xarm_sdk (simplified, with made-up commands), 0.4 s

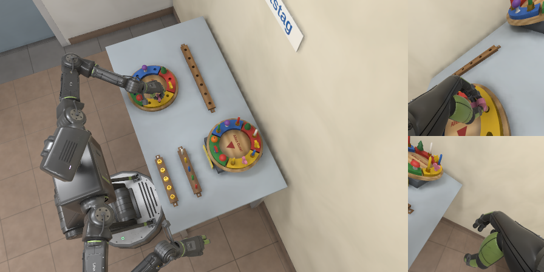R 351 -431 235, 5 -1 -100, 99 -15 5, 60, tips 15 9 125, 24 84 126, 6 84 125, -10 40 66, -21 39 60. L 444 365 86, 3 -1 -100, -99 -10 -3, 7, tips 15 -34 124, 24 -56 125, 6 -57 125, -10 -43 56, -22 -42 51. Base. Camera 347 -509 1712, 14 33 -93, 93 -37 1
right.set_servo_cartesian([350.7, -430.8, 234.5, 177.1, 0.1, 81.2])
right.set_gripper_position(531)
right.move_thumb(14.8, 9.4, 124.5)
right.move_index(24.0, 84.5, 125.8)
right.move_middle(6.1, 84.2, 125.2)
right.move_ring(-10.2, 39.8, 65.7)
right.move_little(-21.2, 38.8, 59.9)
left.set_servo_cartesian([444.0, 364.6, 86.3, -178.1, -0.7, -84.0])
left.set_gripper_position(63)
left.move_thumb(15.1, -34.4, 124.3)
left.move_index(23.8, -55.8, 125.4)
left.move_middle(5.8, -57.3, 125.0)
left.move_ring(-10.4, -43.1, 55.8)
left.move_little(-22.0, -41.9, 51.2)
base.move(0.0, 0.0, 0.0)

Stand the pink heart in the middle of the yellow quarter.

right.set_servo_cartesian([350.6, -430.8, 234.5, 177.1, 0.1, 81.2])
right.set_gripper_position(535)
right.move_thumb(14.9, 9.4, 124.5)
right.move_index(24.0, 84.6, 125.8)
right.move_middle(6.0, 84.9, 125.3)
right.move_ring(-10.2, 39.9, 65.0)
right.move_little(-20.9, 38.7, 59.9)
left.set_servo_cartesian([443.8, 364.6, 75.4, -177.9, -1.1, -83.5])
left.set_gripper_position(0)
left.move_thumb(16.9, -49.3, 119.4)
left.move_index(22.4, -48.8, 122.7)
left.move_middle(5.5, -50.7, 122.2)
left.move_ring(-10.6, -43.4, 55.5)
left.move_little(-21.3, -41.0, 50.8)
